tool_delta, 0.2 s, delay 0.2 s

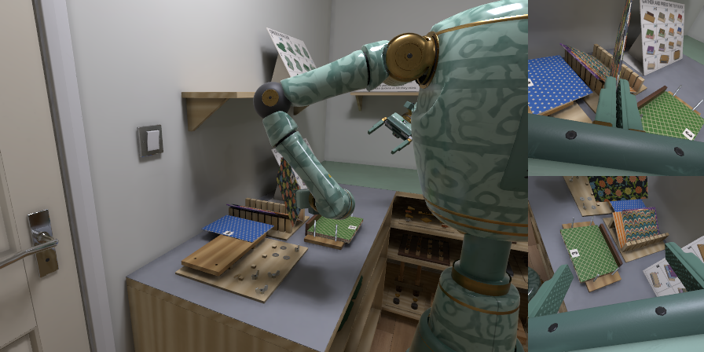R 452 177 1211, -81 50 -31, -57 -54 62, 110. L 115 295 921, -27 19 94, 96 -2 28, 3. Base. Camera 507, 0 25 97, 100 0 0

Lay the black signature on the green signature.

R500500500 L503599509499501582497 B500500500
